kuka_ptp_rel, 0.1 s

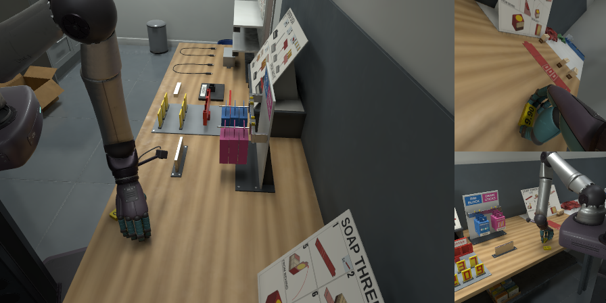R joints 27 65 14 121 68 -51 0, 358 -176 16, 0 0 -100, 2 -100 0, 44, tips 15 19 124, 21 78 125, 4 79 125, -13 72 122, -28 73 109. Torso joints 821. Camera 382 -717 702, 29 72 -63, 94 -34 4

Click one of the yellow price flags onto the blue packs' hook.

PTP_REL {A1 0.11, A2 -2.42, A3 0.52, A4 1.39, A5 0.95, A6 0.33, A7 -0.59}
GRIP(29.4)
